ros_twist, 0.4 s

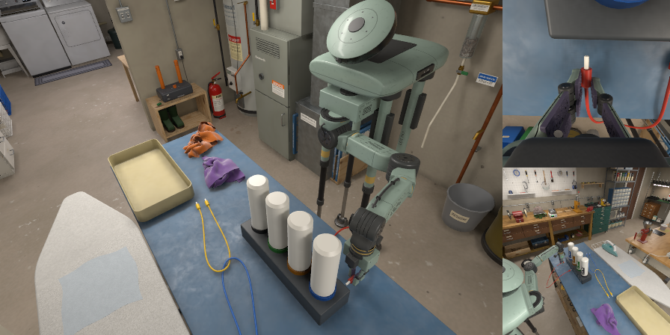R 636 448 44, 0 0 -100, -3 -100 0, 13. Base. Camera 1136 698 922, -42 -65 -64, -79 61 -9

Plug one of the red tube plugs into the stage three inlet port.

twist: {linear: {x: -0.002, y: 0.001, z: -0.007}, angular: {x: -0.01, y: 0.00, z: -0.04}}
gripper: {position: 0.000}
cmd_vel: {linear: {x: 0.000, y: 0.000}, angular: {z: 0.000}}
